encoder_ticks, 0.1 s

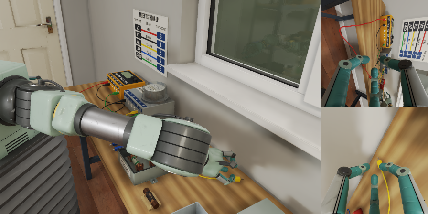R joints 72 102 -111 118 21 -62 -53, 347 -663 817, 57 -57 -59, -41 42 -81, 27, tips 0 -21 147, 19 11 147, -19 11 147. L joints 16 52 -9 106 -114 54 -13, 566 301 881, 71 -56 -42, 57 11 82, 28, tips 0 22 146, 19 -11 146, -19 -11 147. Torso joints 297. Base. Camera -374 -677 1397, 84 31 -45, 35 -94 0
2872,3204,781,3390,2288,1345,1446,27,0,-21,147,19,11,147,-19,11,147,2234,2637,1941,3255,748,2667,1894,28,0,22,146,19,-11,146,-19,-11,147,297,0,0,2048

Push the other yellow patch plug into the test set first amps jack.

2875,3179,781,3381,2363,1243,1518,26,0,-21,147,19,11,147,-18,11,147,2234,2636,1940,3255,748,2667,1894,28,0,22,147,19,-11,146,-19,-10,147,297,0,0,2048
